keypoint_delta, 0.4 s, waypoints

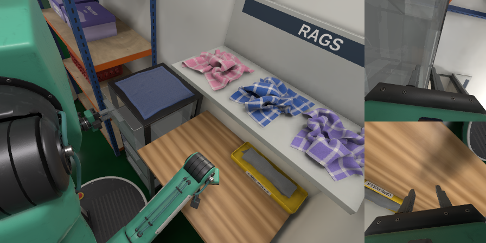R 152 691 297, 27 94 22, -96 25 11, 50. L -291 726 660, 76 0 64, 0 -100 0, 24. Base. Camera 1575, 7 76 65, 100 -9 0

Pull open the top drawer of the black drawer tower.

R500500500500500500500500500 L405499419500525501500477501 B500500500
